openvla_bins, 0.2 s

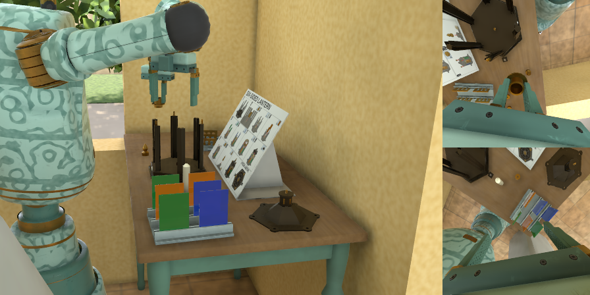R -124 -127 1195, -2 96 29, 89 15 -43, 110. L -228 -175 1660, -3 95 30, -97 -9 20, 29. Base. Camera 1336, 2 -96 -29

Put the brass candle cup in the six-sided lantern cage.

128 128 128 128 128 128 255 151 124 90 129 91 117 0 128 128 128
